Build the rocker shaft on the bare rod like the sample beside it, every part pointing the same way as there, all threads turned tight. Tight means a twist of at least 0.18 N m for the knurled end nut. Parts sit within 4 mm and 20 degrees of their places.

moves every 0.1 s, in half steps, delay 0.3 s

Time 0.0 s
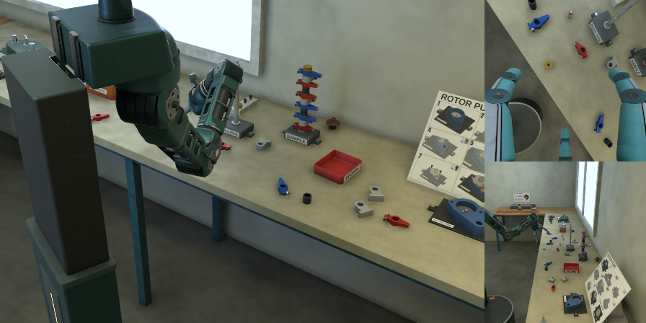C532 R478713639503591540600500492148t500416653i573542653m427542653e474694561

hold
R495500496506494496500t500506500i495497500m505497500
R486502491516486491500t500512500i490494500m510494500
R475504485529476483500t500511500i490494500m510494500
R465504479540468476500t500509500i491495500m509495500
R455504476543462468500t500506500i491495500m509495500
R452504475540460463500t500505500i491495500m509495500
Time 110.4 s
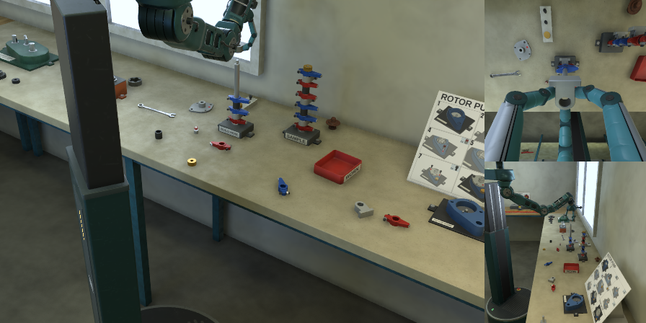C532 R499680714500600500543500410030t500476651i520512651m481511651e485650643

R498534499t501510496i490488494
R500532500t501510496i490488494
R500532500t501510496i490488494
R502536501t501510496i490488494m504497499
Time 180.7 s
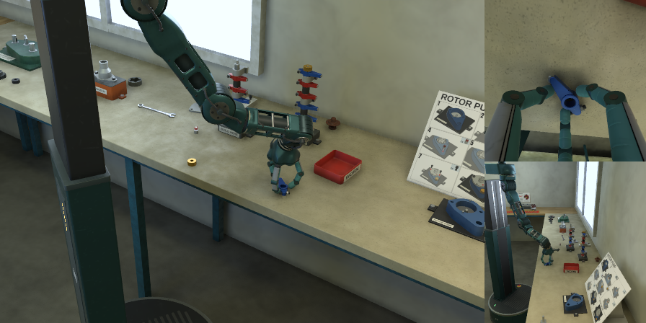C532 R536756622500600500555500417041t500471652i525514652m475514652e486672593

Rt500508497i489493495m511494495
hold
Rt500503499i489493495m509495496
Ri488493495
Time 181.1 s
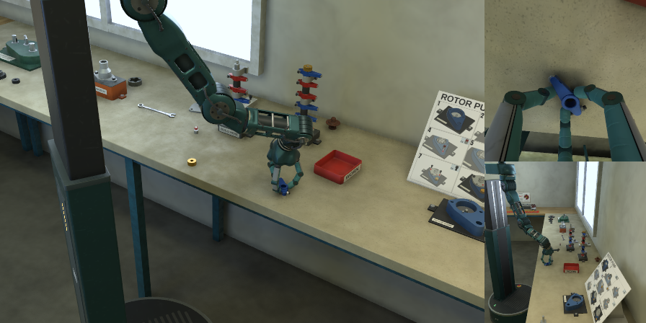C532 R536756622500600500555500417032t500476651i521512651m479512651e486672593

hold
R500496500m509496497
R502478501m509496497
R502454501m509496496
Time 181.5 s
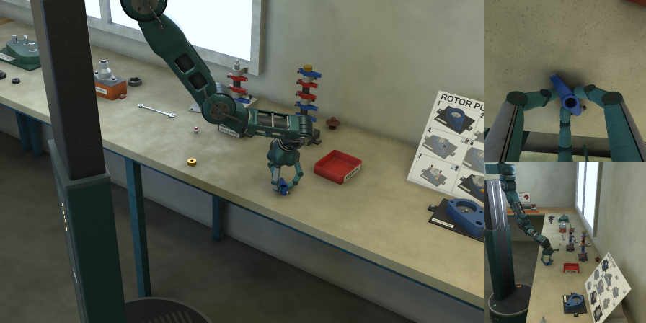C532 R536756622500600500555500417030t500479650i522512651m480511650e486672593

R497432501501496496500m509496496
R492418504505490491500i487494494m510497496
R487424514510478476500i487494494m509497496
R480440523513466462500i487494494m510497496
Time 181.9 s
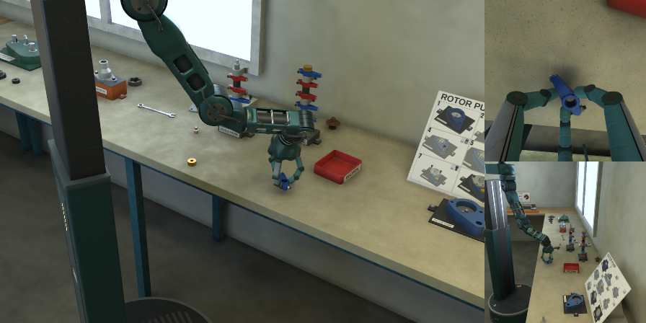C532 R536749622500600500555500417030t500479650i522512651m480511650e484673593

R474456527514458454500i487494494m510497496
R473464531512452451500i487494494m510497496
R471466535508448452500i487494494m510498496
R471464536503448454500i487494494m510498496
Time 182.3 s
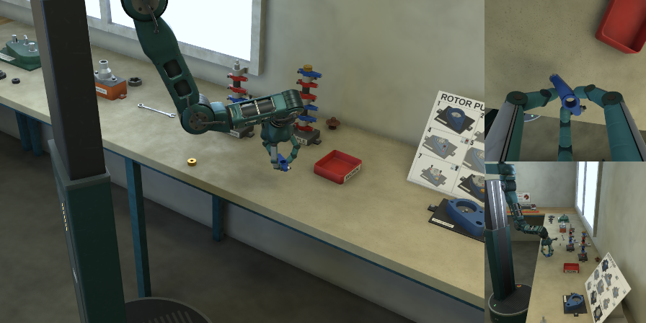C532 R533735626520598510569493428029t500479650i522512651m480511650e472679591

R472462537500448456500i487494494m510498496
R472462537499450455500i487495494m510498496
R472462539497450454500i487495494m510498496
R469460540494450456500i487495494m511499496
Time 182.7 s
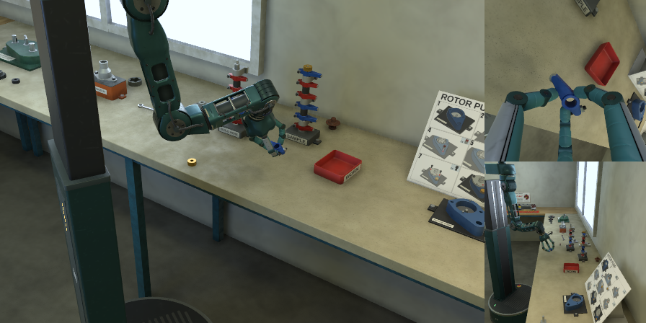C532 R528727633545585527585469457029t500479650i521512651m480511650e457683588

R469458540489450458500i487495494m511499496
R471458543484450461500t500501500i486495494m511499496
R472458545482452460500i486495494m511499496
R472458545482452460500i486495494m511499496
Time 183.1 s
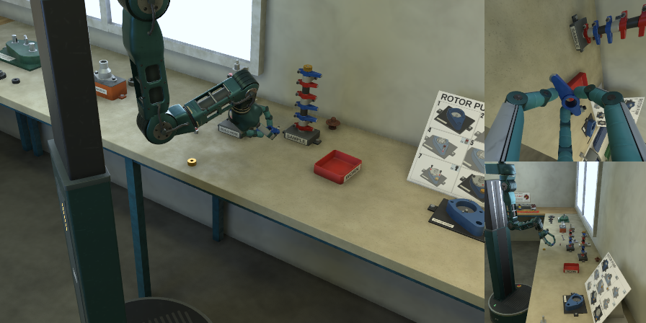C532 R522718642558569543580440490029t500479650i521512651m480511650e447684585

R474458546483454458500i486495494m511499496
R477462547483456458500i486495494m511499496
R481464550481458457500i486495494m511499496
R482464553476458458500i486495494m511499496
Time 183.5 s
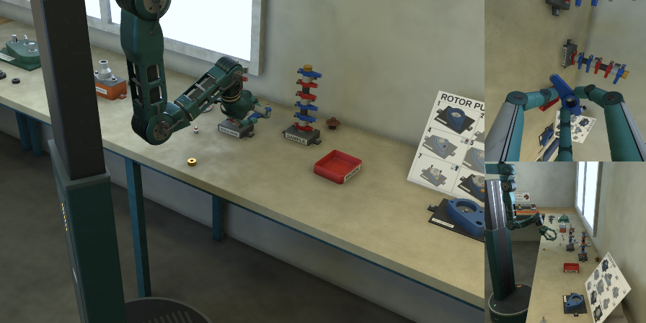C532 R516708652559558556556421524030t500478650i521512651m480511650e445684584

R484464554473458461500i486495494m511499496
R484464554471458462500i486495494m511499496
R484464554471460462500i486495494m511500496
R483464556469460462500i486495494m511500496
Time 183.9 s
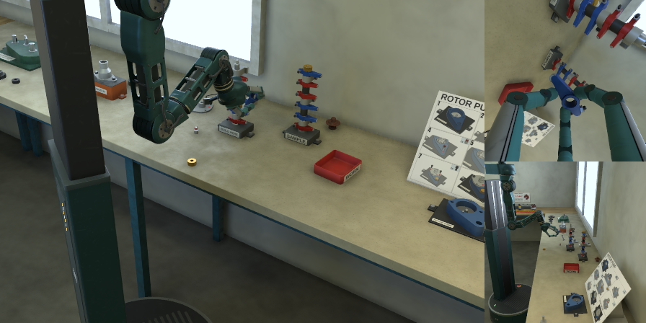C532 R512700663556550566518415549030t500478650i521512651m480511650e446684585

R483464556466458465500t500501500i486495494m511500496
R484462554462458468500i486495494m511500496
R486462554460458469500i486495494m511500496
R486464554460458469500i486495494m511500496
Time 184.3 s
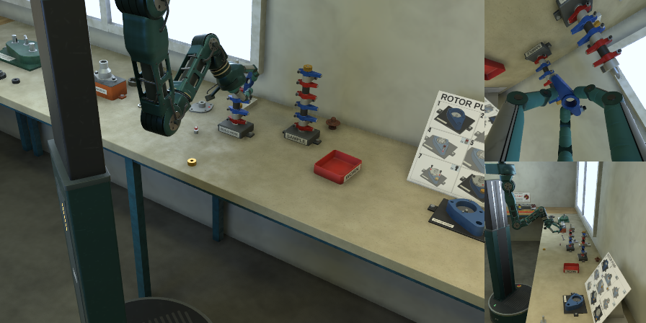C532 R508693675549551570478429567030t500478650i521512651m480511650e449683593

R483464556461456472500i486495494m511500496
R484464554460454474500i486495494m511500496
R486464554458452475500i486496494m512500496
R487468555454452480500i486496494m512500496
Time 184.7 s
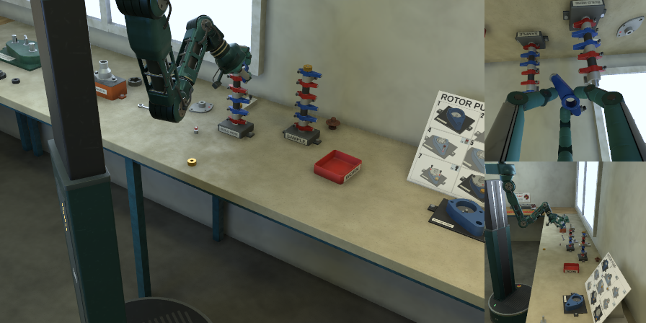C532 R504685686540561568444458571030t500478650i521512651m480511650e453680606

R489474556451454488500i486496494m512500496
R493480557449456495500i486496494m512501496
R498488561444458502500i486496494m512501496
R502494562442460508500i486496494m512501496
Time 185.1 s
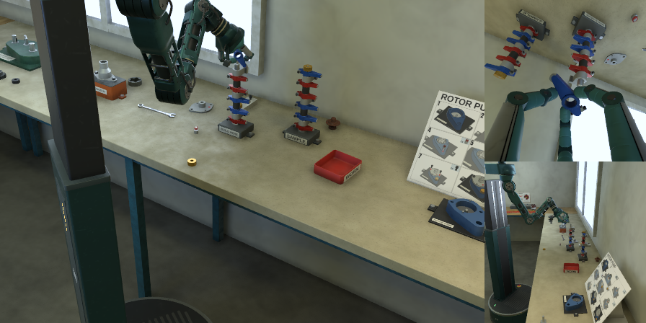C532 R501679697529576558417490555030t500478650i521512651m480511650e455674621

R504498556447466512500t501500500i486496494m512500496
R504502550453472513500i486496494m511500496
R505504542461478514500i486496494m511500496
R503504535468482514500i486496494m511500496
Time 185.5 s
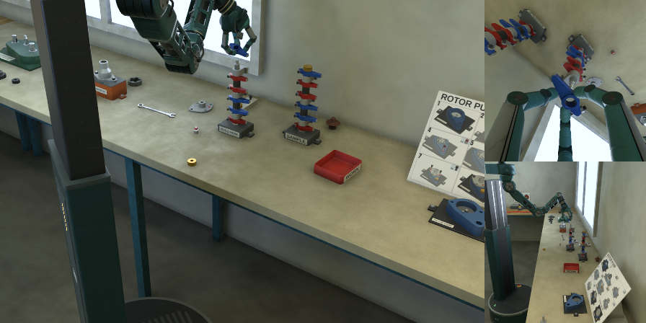C532 R500677710513595529404505528030t500478650i521512651m480511650e460660641

R503504522478488509500i485496494m511500496
R501502509490494505500i485496494m511500496
R500502500i485496494m511500496
Ri485496494m511500496
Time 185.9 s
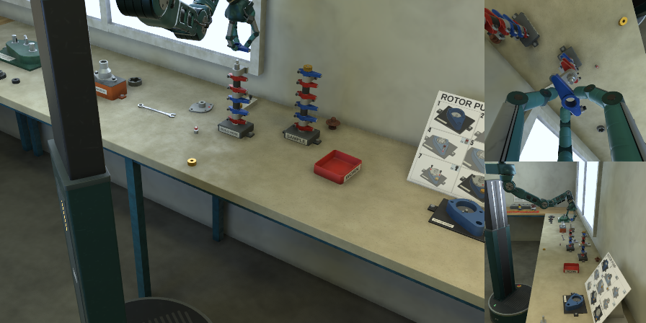C532 R501678718501600503401501512030t500478651i521512651m480511650e465640656

Ri485496494m511500496
R499506496i485496494m511500496
R499520489i485496494m511500497
R501532484498500499500i485496494m511500497
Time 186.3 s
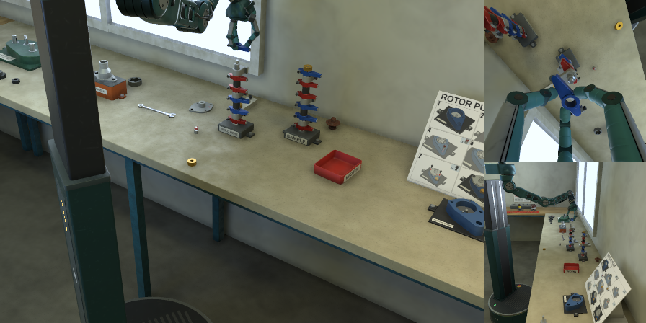C532 R501678718500600500401500511030t500478651i521512651m480511650e466635658

R502538482i485496494m511500497
R501538485i485496494m511500496
R501536492i485496494m511500496
R501532498i485496494m511500496
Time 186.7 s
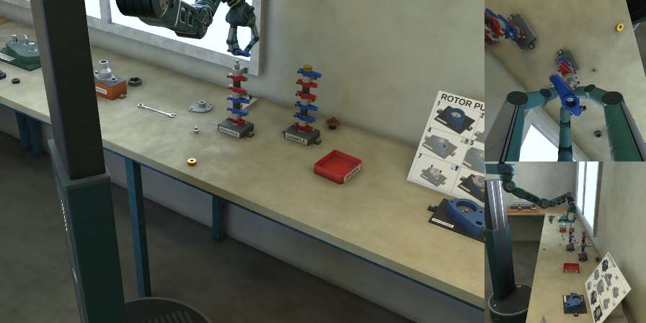C532 R501683716500600500401500511030t500478651i521512651m480512651e465639656

R500528500t501500500i485496494m511500496
R500526500t501500500i485496494m511500496
R500524500t501500500i485496494m511500496
R500518500i485496494m511500496
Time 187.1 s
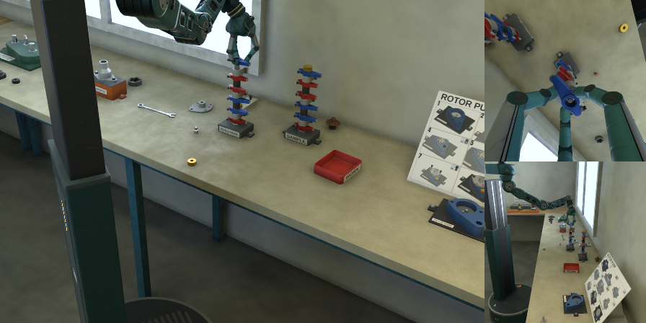C532 R501690714500600499401500511030t500478651i521512651m480511651e465642654

Ri485496494m511500496
Rt501501500i485496494m511500496
Ri485496493m511500496
Ri485496493m511500496
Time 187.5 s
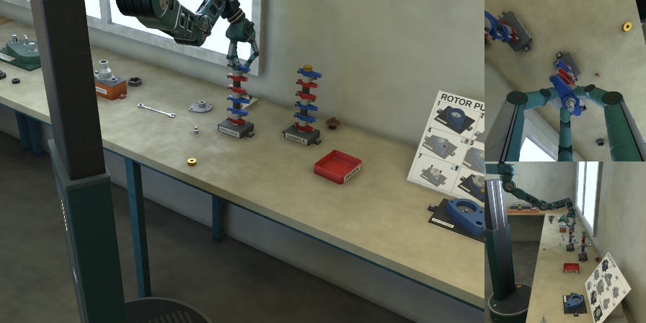C532 R501695714500600499401500511030t500478651i521512651m480511650e465643653

Ri491498497m506500498
Rt500500499i499500500m501500500
Rt500499500i501500500m499500500
Rt500498500i501501500m499501500
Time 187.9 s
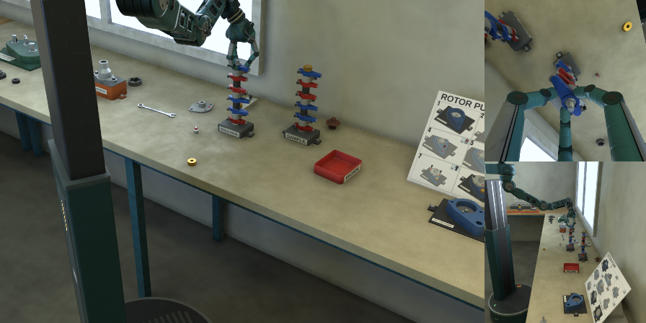C532 R501695714500600499401500511030t500478651i521512651m480512650e465643653

Rt500497501i501501500m498501500
R498500499t500496500i502501500m498501500
Rt500493501i506503501m494504501
Rt500493501
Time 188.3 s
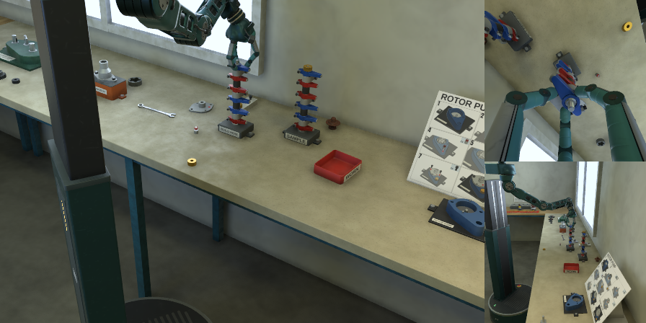C532 R501695714500600500401500511034t500476651i523513651m478512651e465643653

Rt500494501m495503501
Rm497502501
hold
hold
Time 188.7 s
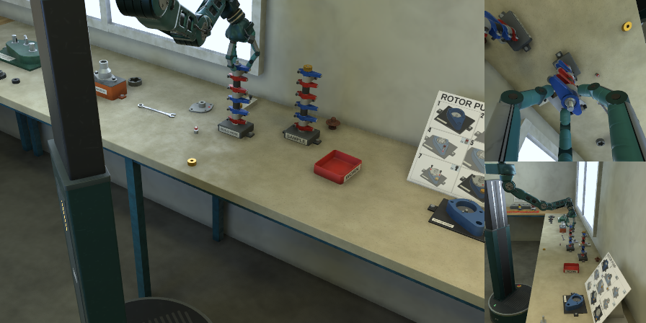C532 R501695714500600500401500511046t500469652i528516652m473515652e465643653

R500478500
R499454497t500502500i498499500m502499500
R491436490508496496500t500501500
R480434478517490493500t500504499i494496498m507496498
R470450464525488488500t500503500i498499500m502499500
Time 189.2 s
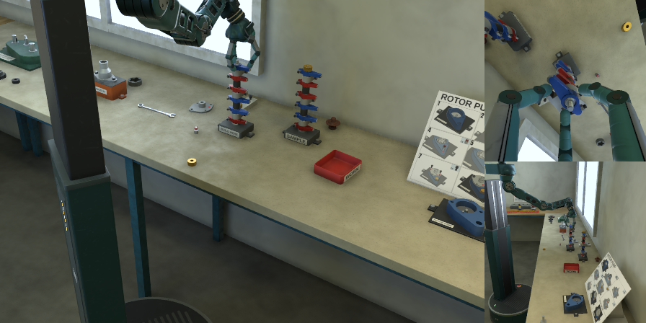C532 R501693714500600499401500511050t500467652i529517652m471517652e465643653

R465470454530486485500t500503499i496498499m504498499
R460486450533484484500t500500501i501500501m499501501
R455514440538482481500t500501500i498499500m502499500
R449548427546482478500t500499501i501501501m499501501
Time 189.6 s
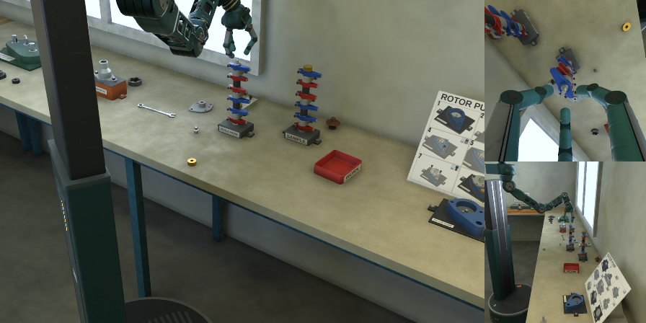C532 R498681711505599511400504505041t500470652i525514651m476514651e461652648

R446568416541484480500t500500501
R444574415529486484500
R449580421517486489500
R453586427507486492500
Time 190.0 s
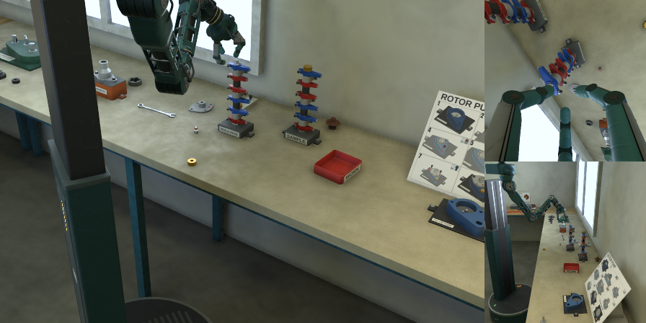C532 R489683699515591540402518496040t500471652i524514652m476514652e452673624

R460590433494488498500
R465592437487492502500
R466594440475492506500
R466596440461492510500
